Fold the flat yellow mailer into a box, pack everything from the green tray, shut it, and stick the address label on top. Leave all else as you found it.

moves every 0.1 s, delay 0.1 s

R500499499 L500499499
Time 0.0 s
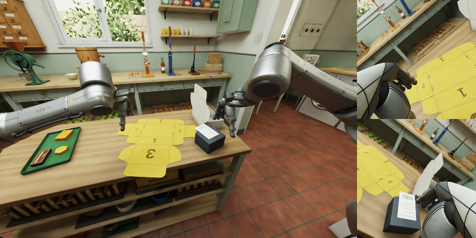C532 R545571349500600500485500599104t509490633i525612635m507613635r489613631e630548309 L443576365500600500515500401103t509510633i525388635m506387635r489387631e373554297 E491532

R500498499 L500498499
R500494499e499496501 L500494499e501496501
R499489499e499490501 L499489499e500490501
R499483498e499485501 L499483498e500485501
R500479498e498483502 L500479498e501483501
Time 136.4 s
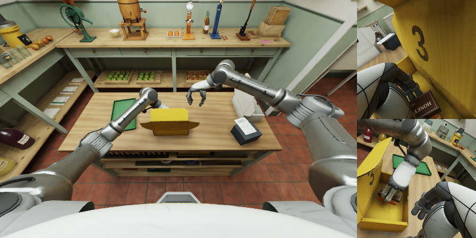C552 R526627374499599486407504536040t514522634i525579635m507579635r489580632e614581314 L483662360498599486402500518037t514477634i526424636m507424635r489454560e414620302 E500552

Lt500501500i500499500m500499500
hold
Lt500501500i500499500m500498500
Li500498500
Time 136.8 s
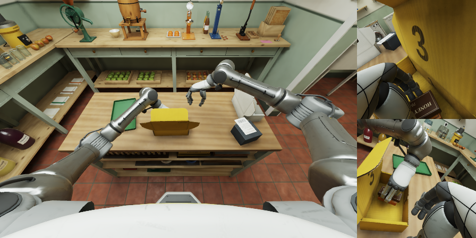C552 R526627374499599486407504536040t514522634i525579635m507579635r489580632e614581314 L483662360498599486402500518040t514480634i526423636m507423635r489454560e414620302 E500552

Lt499503500i500496500m500496500
hold
Li500496500m500497500r500501503
Lt500499500m500498500r500501506
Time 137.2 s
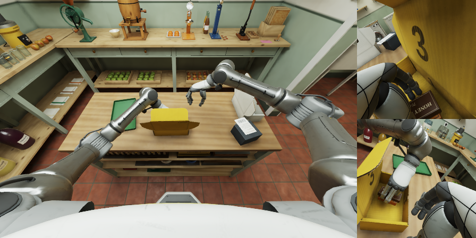C552 R526627374499599486407504536040t514522634i525579635m507579635r489580632e614581314 L483662360498599486402500518047t513482634i526419636m507419635r489454560e414620302 E500552

L500489500t500499500r500501507
L500471501r500501506
L497461504r500501505
L491462508r500501504
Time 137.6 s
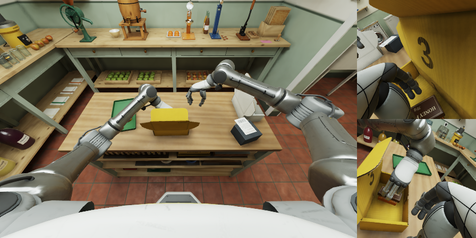C552 R526627374499599486407504536040t514522634i525579635m507579635r489580632e614581314 L483654361498599486402500518048t513481634i526417636m507417635r489456568e413618303 E500552

L483469514
L473478520
L464487520500493500500t500503500i500497500m500497500
L457496514500480500500t499506500i500493500m500493500
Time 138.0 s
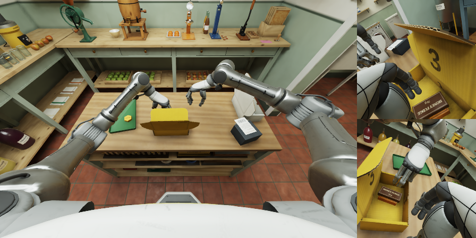C552 R526627374499599486407504536040t514522634i525579635m507579635r489580632e613581314 L474643368498599486401500517048t513481634i526417636m507417635r489456571e409611308 E500552

L452502509500470500500t499507500i500492500m500492500e471512474
L450504506500466500500e472515469
L451504506500466500500
L452504507500466500500
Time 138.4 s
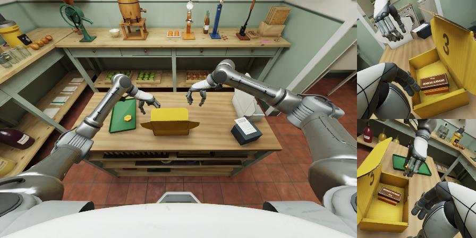C552 R526627374499599486407504536040t514522634i525579635m507579635r489580632e614581314 L455643372504599486403500474063t512488634i526409636m507409635r489456571e398614299 E500552

L452505507500466501500t500501500
L452505507500467501500
L452504507501467501500
L452504506501466500500e494512476
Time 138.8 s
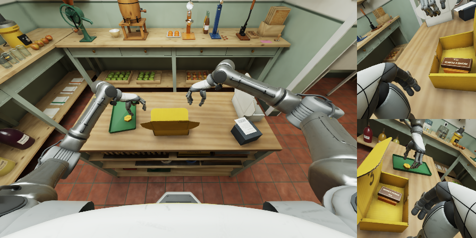C552 R526627374499599486407504536040t514522634i525579635m507579635r489580632e614581314 L434645376510599489428500431064t512489634i526409636m507409635r489456571e389618286 E500552

L453504506500466500500e499512479
L454504506500467501500e501511483
L464503505500474501500
L483502502500487501500
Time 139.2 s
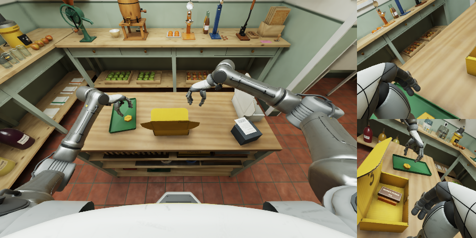C552 R526627375499599486407504536040t514522634i525579635m507579635r489580632e614581314 L415647379514599495468500405064t512489634i526409636m507409635r489456571e386622276 E500552

hold
L502499499501500501500
hold
L501499499
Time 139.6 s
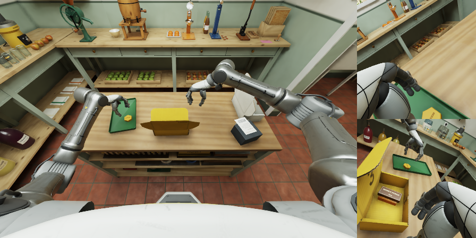C552 R526627375499599486407504536040t514522634i525579635m507579635r489580632e614581314 L412647379514599496475500403064t512489634i526409636m507409635r489456571e387624274 E500552

L501505499t500501500
L501516499
L500524499500501500500
L500526499
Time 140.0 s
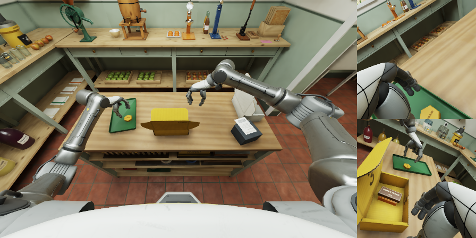C552 R526627375499599486407504536040t514522634i525579635m507579635r489580632e614581314 L412652380514599496474500403065t512490634i526409636m507409635r489456571e387625273 E500552

L500523499
L501519499
L501517499
L501517499
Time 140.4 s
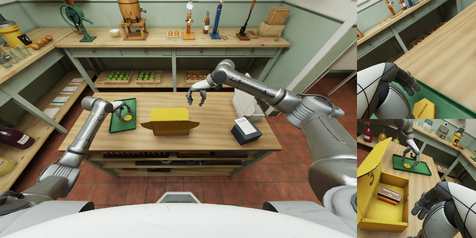C552 R526627375499599486407504536040t514522634i525579635m507579635r489580632e614581314 L412662380514599496474500404065t512490634i526409636m507409635r489456571e389627272 E500552

L500513499
hold
L500500499
hold
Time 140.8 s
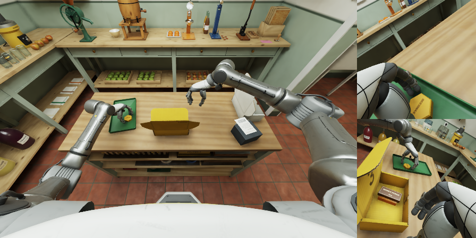C552 R526627375499599486407504536040t514522634i525579635m507579635r489580632e614581314 L412666380514599496474500404065t512490634i526409636m507409635r489456571e391628271 E500552

Lt501497500i500503500m500504500
Lt501495500i500504500m500505500
Li500504500m500505500
Lt501496500i500505500m500505500
Lt501496500i500505500m500505500
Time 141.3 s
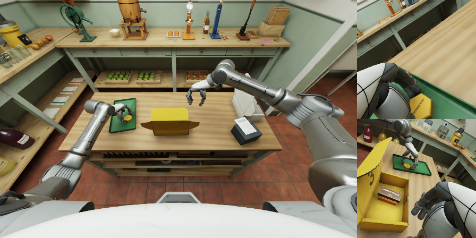C552 R526627375499599486407504536040t514522634i525579635m507579635r489580632e614581314 L412666380514599496474500404056t513486634i526413636m507414635r489456571e391628271 E500552

Lt501496500i500506500m500505500
Lt501496500i500506500m500505500
Lt501496500i500506500m500505500
Lt500501500i500506500m500501500
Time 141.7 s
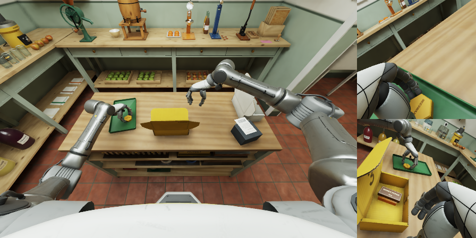C552 R526627375499599486407504536040t514522634i525579635m507579635r489580632e614581314 L412666380514599496474500404046t513482634i526420636m507419636r489456571e391628271 E500552

Lt500496499i499502499m500501499
Lt501491499i499503499m500503499r500500498
Lt501485498i499504499m499505498r500500497
Lt501488499r500500497
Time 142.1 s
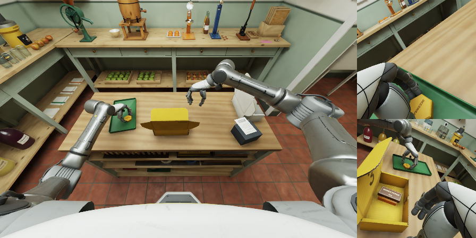C552 R526627375499599486407504536040t514522634i525579635m507579635r489580632e614581314 L412666380514599496474500404045t513482634i526421635m507420635r489456570e391628271 E500552

Lt501488499i499507499m500506499r500500497
Lt501488499r500500497
Lt500488498r500500497
Lt500488498r500499497
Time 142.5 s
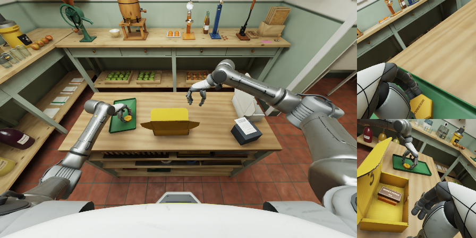C552 R526627375499599486407504536040t514522634i525579635m507579635r489580632e614581314 L412666380514599496474500404044t513481634i526421636m507421635r489456566e391628271 E500552

Lt500488498r500499497
Lt500488498r500499497
L501496499t500488498r500499497
L501490499t500488498
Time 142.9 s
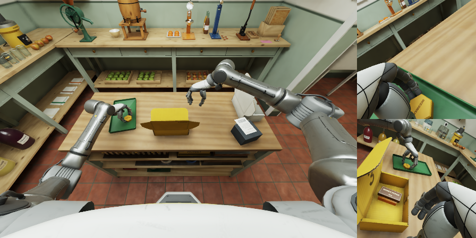C552 R526627375499599486407504536040t514522634i525579635m507579635r489580632e614581314 L412666380514599496474500404044t513481634i526421636m507421635r489455562e391628271 E500552

L500479499t500488498r500499498
L500465499t500488498r500499499
L511464498500508500500t500488498
L530475495500521500500t500488498i500506499
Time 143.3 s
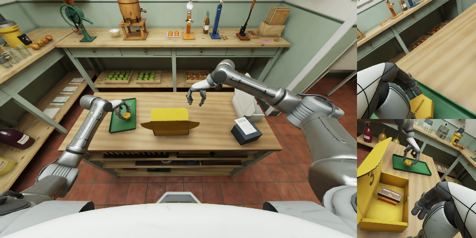C552 R526627375499599486407504536040t514522634i525579635m507579635r489580632e614581314 L412656380514599497473501404044t513481634i526421636m507421635r489454560e389626272 E500552

L544487492499530500500t500488498
L549489492499533500500t500488498
L550489492500534500500t500488498e509488529
L550489491500535499500t500488498e514489531
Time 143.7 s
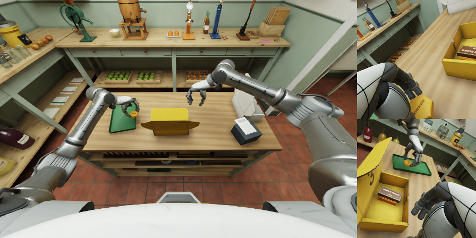C552 R526627375499599486407504536040t514522634i525579635m507579635r489580632e614581314 L430650377510599491436499423044t513481634i526421636m507421635r489454560e387621279 E500552

L550490490500535499500t500488498
L550490491500534499500t500488498m499506498
L550489491499534500500t500488498
L550489491499534500500t500488498
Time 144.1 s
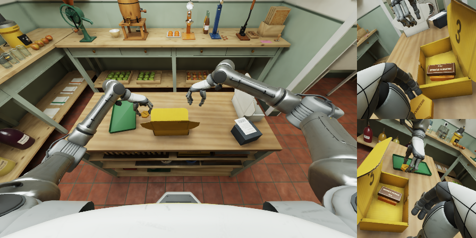C552 R526627375499599486407504536040t514522634i525579635m507579635r489580632e614581314 L448647373506599488409500458044t513481634i526421636m507421635r489454560e392616291 E500552

L550489491500534499500t500488498
L551489491500534499500t500488498
L545494490500526500500t500488498
L535502488500513500500t500488498
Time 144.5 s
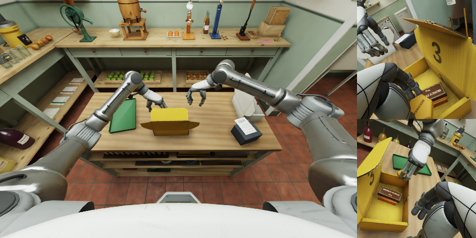C552 R526627374499599486407504536040t514522634i525579635m507579635r489580632e614581314 L471642369498599486401500512044t513481634i526421636m507421635r489454560e404610306 E500552

L526509486t500488498
L521512486t500488498
L516517488t500488498
L510522491t500488498
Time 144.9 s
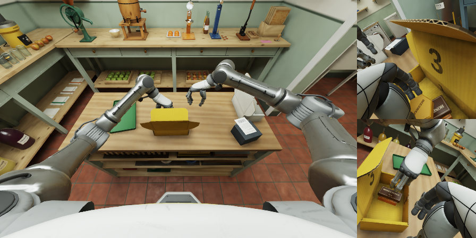C552 R526627374499599486407504536040t514522634i525579635m507579635r489580632e614581314 L482647364497599486402500518044t513481634i526421636m507421635r489454560e411612308 E500552

L505523495t499488498
L502519497t499488498
L500511498t499488498
L499504499t499488498
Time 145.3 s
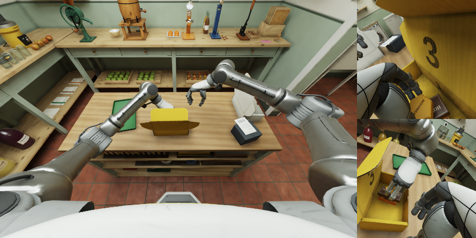C552 R526627374499599486407504536040t514522634i525579635m507579635r489580632e613581313 L484656362497599486402500518044t513481634i526421636m507421635r489454560e413616305 E500552

L499500499t499488498
Lt499488498
Lt499488498
Lt500494499i499503499m500503499
Lt500499500i500501500m500501500
Lt500501500i500499500m500499500
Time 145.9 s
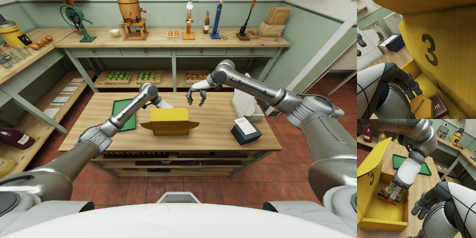C552 R526627374499599486407504536040t514522634i525579635m507579635r489580632e614581314 L484657363497599486402500518044t513481634i526421636m507421635r489454560e414616305 E500552

Lm500499500
Li500499500m500499500
Lt500501500i500498500m500498500
Lt499504500i500496500m500496500
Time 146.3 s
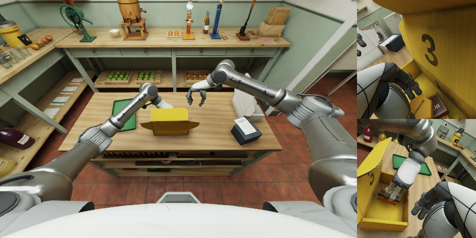C552 R526627374499599486407504536040t514522634i525579635m507579635r489580632e614581314 L484657363497599486402500518047t513483634i526420636m507419635r489454560e414616305 E500552

Lt499503500i500495500m500496500r500501502
Lt500501500m500497500r500502505
Lt500499500r500503507
L498489501m500499500r500502507
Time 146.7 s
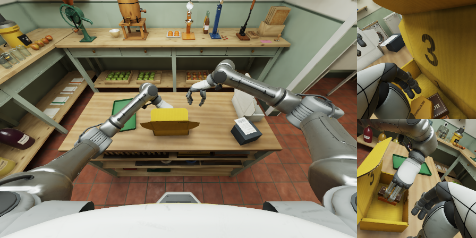C552 R526627374499599486407504536040t514522634i525579635m507579635r489580632e614581314 L484656363497599486402500518054t513486634i526415636m507415635r489455562e414616305 E500552

L495470504t500499500r500501506
L485461509
L470467515
L469480515
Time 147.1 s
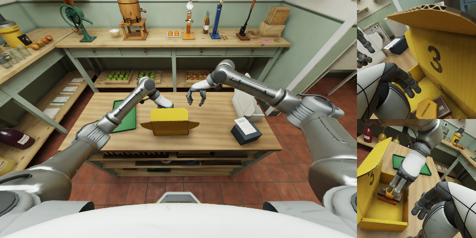C552 R526627374499599486407504536040t514522634i525579635m507579635r489580632e613581314 L481647365497599486402500518054t513485634i526414636m507414635r489457570e411612308 E500552

L483491508
Lr500500501
hold
hold
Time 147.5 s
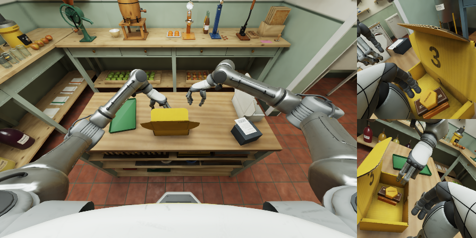C552 R526627374499599486407504536040t514522634i525579635m507579635r489580632e614581313 L473642369498599486402500518054t513485634i526414636m507414635r489457571e408608310 E500552

hold
R509503480498512503500t500502500i500499500m500499500r499497500 L487495489498486499500t500498500i500502500m500502500e486512483
R519506460496525507500t501505500i500495500m500495500r499495500 L473491478495471497500t501495500i500506500m500505500
R524507447495531509500 L467489470494465497500t501492500i500509500m500509500
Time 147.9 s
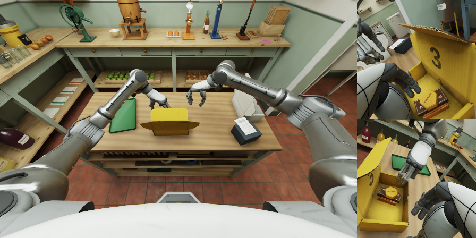C552 R527627371497599485409503542040t514523634i525578635m507579635r489579632e617582310 L472641367499599485401501511053t513484634i526415636m507414635r489457572e406610306 E500552

R523505446494531509500t500503499i500499500m500499500 L467488469495465497500t502490500i500506500m500507500
R523508448493531509500t501512497i500494499m500497499 L467490471495465496500t501496500i499506500m500505500
R521508454494529508500t500502500i500498500m500499500 L467491473494465496500t500497500m500504500e475518447
R513505470496518505500t500507499i500495499m500497500 L467491473494465497500t500501500i500501500m500501500e481517447
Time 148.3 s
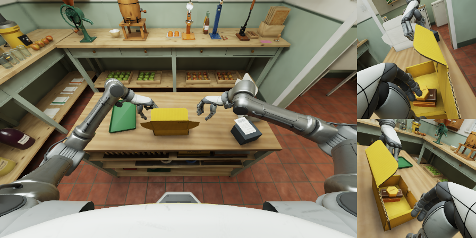C552 R536630351477596483437498577029t515529633i525574635m507575635r488575632e635590287 L458636356513597481408504461035t514475634i526423636m507423635r489457572e389619286 E500552

Rt499494502i500502501m500500501 L467491472494465497500t500492499i500504499m500504499r500500499
Rt499496501 L467491472494465497500t500499500i500501500m500501500r501500500
R499500500499500500500 L469491473494468497500i500501500
Ri500501500 L481494482497479498500t500493498i500504499m500504499r500500498
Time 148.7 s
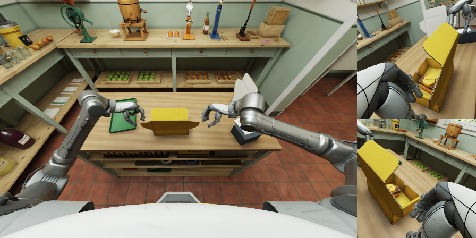C552 R539632344470594484450498586027t515530634i525572636m507573635r488575632e639593277 L445633345527595483439503421028t515471634i525427635m507427635r489457571e382625264 E500552

L493497492t500500501i500499500m500500501r499500500
L500499498499499500500i500499500m500499500
Lt499504501r500500501
Lt500501500
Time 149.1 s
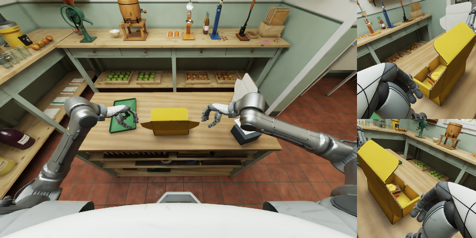C552 R539632344469594484450499587029t515528634i525573636m507573636r488575632e639593278 L441631341532594486455502411028t515471634i525427635m507427635r489457571e381627256 E500552

hold
hold
L500500498
R500499499
